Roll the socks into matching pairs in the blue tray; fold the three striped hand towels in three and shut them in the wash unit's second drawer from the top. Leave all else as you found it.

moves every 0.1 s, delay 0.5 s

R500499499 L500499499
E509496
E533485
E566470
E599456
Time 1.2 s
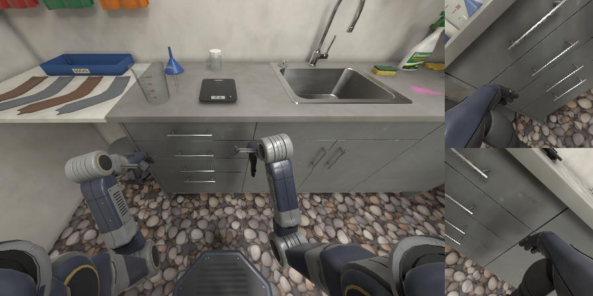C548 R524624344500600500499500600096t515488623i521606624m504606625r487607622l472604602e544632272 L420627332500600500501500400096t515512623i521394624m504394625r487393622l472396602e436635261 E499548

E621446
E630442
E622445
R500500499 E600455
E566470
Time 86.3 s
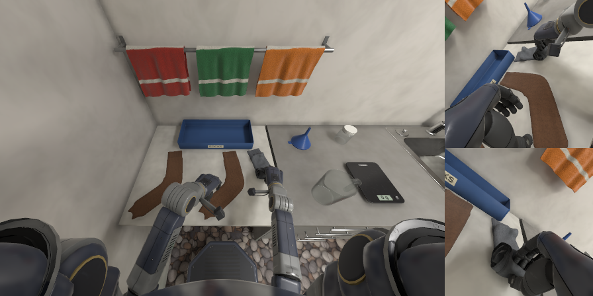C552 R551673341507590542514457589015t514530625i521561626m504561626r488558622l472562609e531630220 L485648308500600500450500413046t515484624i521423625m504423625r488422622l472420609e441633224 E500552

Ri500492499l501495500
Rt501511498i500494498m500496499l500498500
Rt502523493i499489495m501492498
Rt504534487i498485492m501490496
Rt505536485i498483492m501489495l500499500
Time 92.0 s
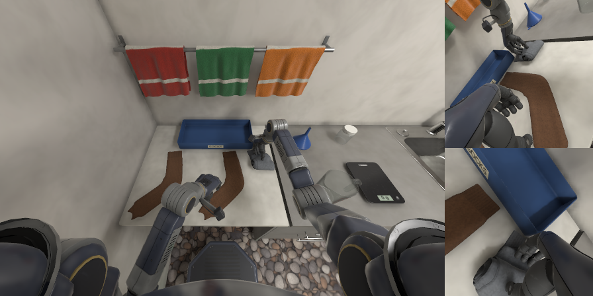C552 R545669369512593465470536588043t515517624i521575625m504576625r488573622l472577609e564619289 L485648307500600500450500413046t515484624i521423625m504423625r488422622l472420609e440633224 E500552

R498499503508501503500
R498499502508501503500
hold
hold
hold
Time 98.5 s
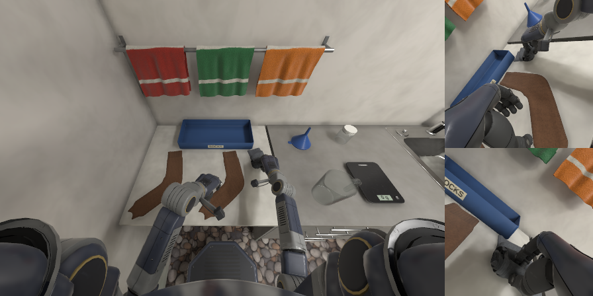C552 R547672357498588547495453588010t515532625i521557626m504557626r487550622l473551609e543635234 L485648308500600500450500413046t515484624i521423625m504423625r488422622l472420609e441633225 E500552

R499503495t503532485
R499503491l500499500
R499503487498500500500
R499502484497499500500
R500501483496499500500
R500500484496499500500
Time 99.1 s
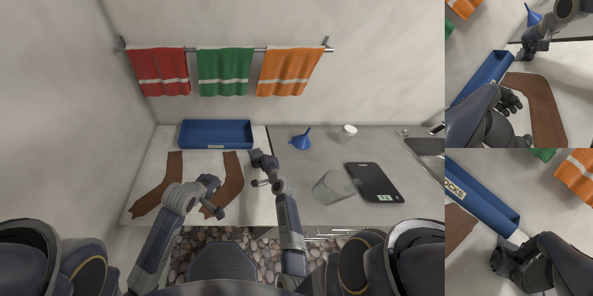C552 R547672358498588547495453588006t516536624i525557626m505557627r487552622l473551609e543635234 L485648308500600500450500413046t515484624i521423625m504423625r488422622l472420609e441633224 E500552

R500499487496499500500
R500498490496499500500m500488494
R499494494493498500500
R499491498488497499500
R500487501485496499500
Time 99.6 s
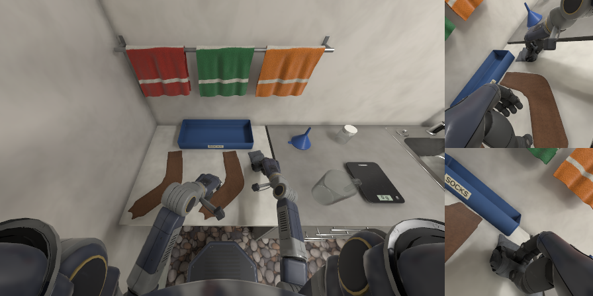C552 R547672351498589545494455589006t516536624i525557626m505557627r487550621l473550609e540634229 L485648308500600500450500413046t515484624i521423625m504423625r488422622l472420609e441633224 E500552

R501485501485496499500r501497499
R500487502485497498500
R499489503485496497500
R499491506485496497500t503533485
R498492510485495498500e527498542
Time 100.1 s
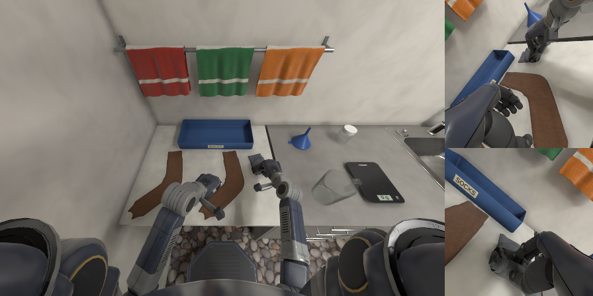C552 R547670347497594533491467594005t516536624i525556626m505556626r487549621l473550609e540634230 L485648308500600500450500413046t515484624i521423625m504423625r488422622l472420609e441633225 E500552

R497494514485495498500r501497499e529494546
R498495516485496497500m500488495
R497496516486495497500
R497498515487495497500
R496501514488495496500
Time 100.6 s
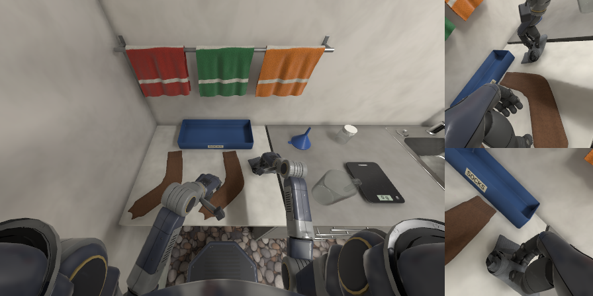C552 R547664348500600505483495598005t516536625i525556626m505556626r487549621l473550609e550636246 L485648307500600500450500413046t515484624i521423625m504423625r488422622l472420609e440633224 E500552

R496502513488495496500l500499500
R496504513488495496500i494482493
R496506514488495496500
R496507513489496496500t503533485i497481492
R497507511490497497500i502480492r500498499
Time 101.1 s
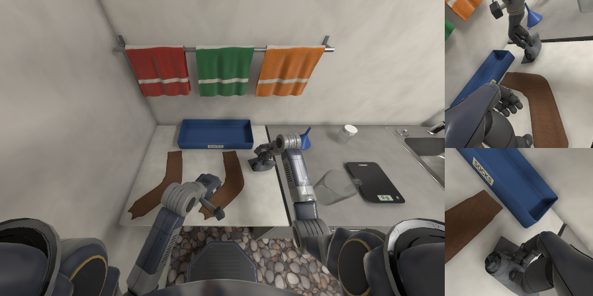C552 R546662356507597476475525593004t516536625i525555626m504555626r488548621l473550609e563628274 L485648307500600500450500413046t515484624i521423625m504423625r488422622l472420609e440633224 E500552

R497507508492497498500i502480491
R498505506495497498500m500489494
hold
R499500500
R500500499500500500500
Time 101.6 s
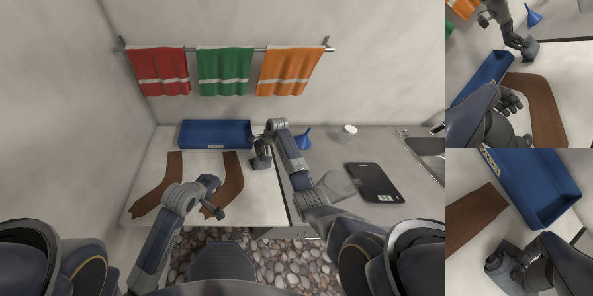C552 R545664362516589457470546583003t515537624i518556626m504554626r488547621l473549609e563619289 L485648307500600500450500413046t515484624i521423625m504423625r488422622l472420609e440633224 E500552

hold
hold
R499501501500501500500
R499502504500502500500
R499502505501503500500
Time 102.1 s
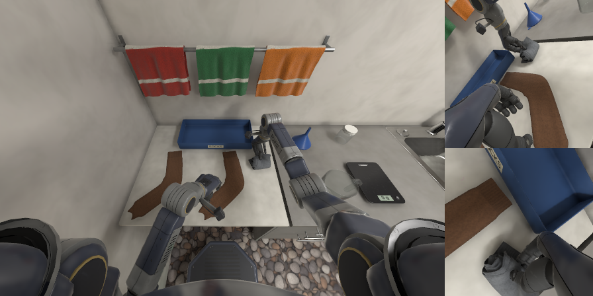C552 R544667365520584450468554578003t515537624i516556626m503554626r488547620l473549609e561614296 L485648307500600500450500413046t515484624i521423625m504423625r488422622l472420609e440633224 E500552

R498502505
R498501502500501499500
hold
hold
hold
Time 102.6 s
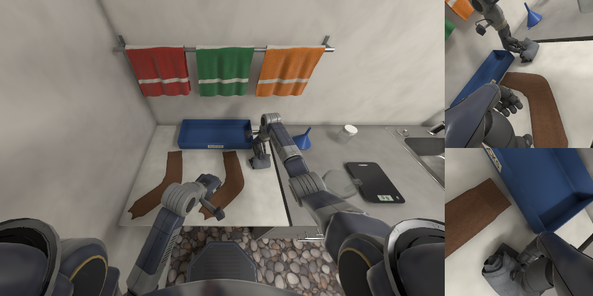C552 R544667366519584449469554578003t515537624i516556626m503554626r488547620l473549609e560612298 L485648307500600500450500413046t515484624i521423625m504423625r488422622l472420609e440633224 E500552

R500499501504501501500t503528487i504482493m502492496r500501500l499502501
R500499502508502503500t501510496i504495498m501504499r500508501l498509501
R500499502508502503500t500489499i503514500m501518500r499525503l498521501
R499498502508502503500t499481500i500517499m501520499r499528502l500525500
R499498502509502503500t499479500i500518498m501517499r500520499
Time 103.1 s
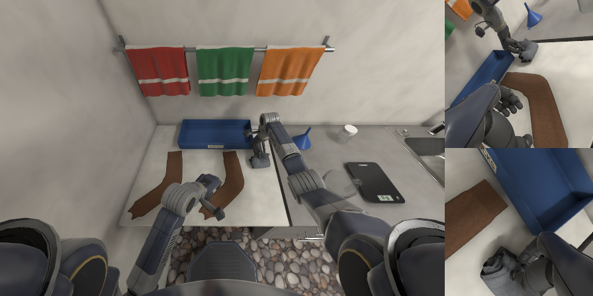C552 R543668368519584449471555579003t515537624i516556626m503554626r488547620l473549609e560611299 L485648307500600500450500413046t515484624i521423625m504423625r488422622l472420609e440633224 E500552

R499499502509501502500i500510499m500507499r501507498l502509499
R499499502508501502500t500496500i500503500m500502500
R499498502508502503500t500501501
R499498502509502503500
R499498503509501503500
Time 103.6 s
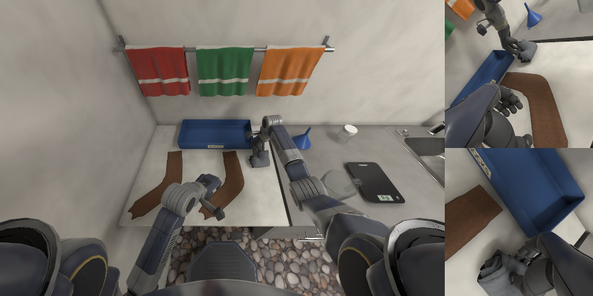C552 R543668369514590459471544585024t516529624i521567626m504569626r487569623l471568611e561616294 L485648307500600500450500413046t515484624i521423625m504423625r488422622l472420609e440633224 E500552

R498498503509501502500t500501500m500503501
R498499503508502502500
R499500501508502503500m500501500
R499499501508501503500
hold
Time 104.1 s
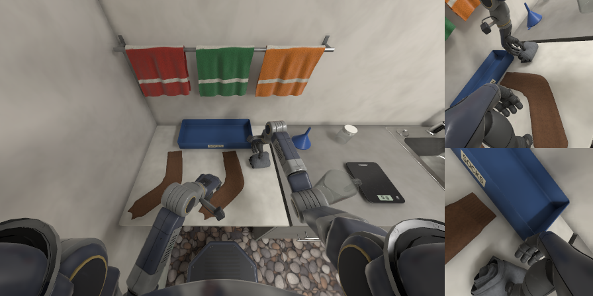C552 R542668371508596473472528592042t515517625i521576625m504574625r488576621l472577610e562621286 L485648307500600500450500413046t515484624i521423625m504423625r488422622l472420609e440633224 E500552

R500499500502500500500m500499500
hold
Rt499500499
Rt499496499i500504500m500504500r500504500l500505500
R500498498t499486499i500512500m500513500r500513500l500513499
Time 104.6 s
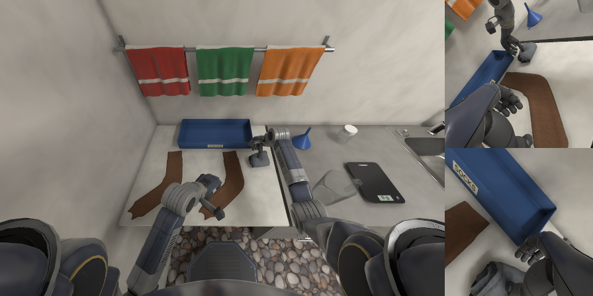C552 R542667374503599489474512596042t515518625i521576625m504576625r488576621l472577610e562626279 L485648307500600500450500413046t515484624i521423625m504423625r488422622l472420609e440633224 E500552

R500495497501500500500t500475499i500519500m500520500r500518501l500516497
R499493497502500501500t501479501i500522500m500522500r500522500l500517495
R499493497502500501500t501486500m500521499r500516500
R500492496503500501500m501519497l500506497
R501491496504500501500i500502499m501513497l500504498
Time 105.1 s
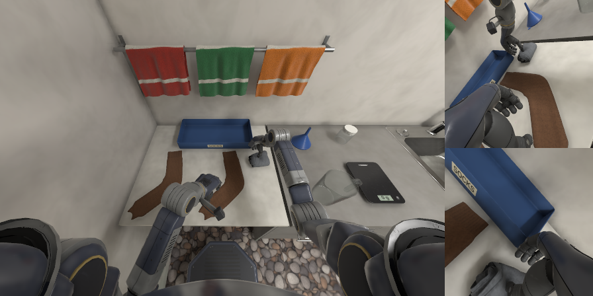C552 R542667374503599490474510596051t515513624i521581625m504580625r488581621l472584610e562626279 L485648307500600500450500413046t515484624i521423625m504423625r488422622l472420609e440633224 E500552

R501492495503500500500t500499500m501505499
R501493494503500500500m500495502
R501494495503500501500i500503499m500491502
R501495495503500501500
R501496494503500501500
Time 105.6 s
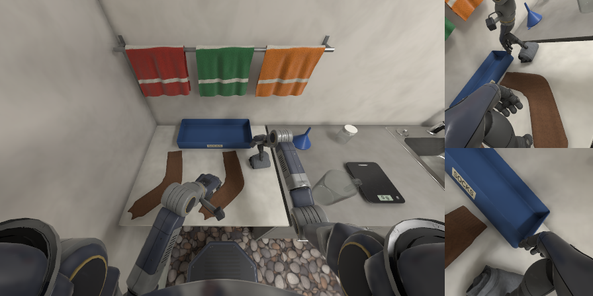C552 R542664373501600495474505596096t515491624i521603625m504610624r488604622l472600604e562627276 L485648307500600500450500413046t515484624i521423625m504423625r488422622l472420609e440633224 E500552

R501497493503500501500
R501498493503501501500
R502497493504501501500
R502498491504500501500
R502498491503500500500
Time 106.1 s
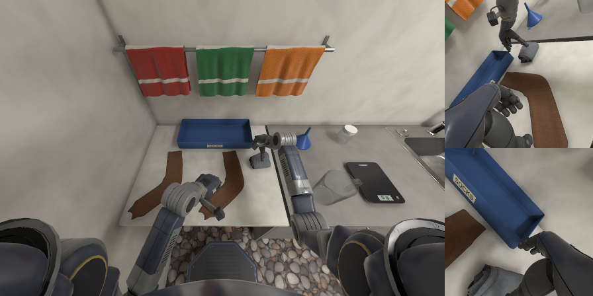C552 R542661371500600501474499597096t515490624i521600626m504604625r488604622l472603603e561629272 L485648307500600500450500413046t515484624i521423625m504423625r488422622l472420609e440633224 E500552

R502498491503500500500
R502498490503500501500
R503499491503501501500
R503499492503501501500
R501499493
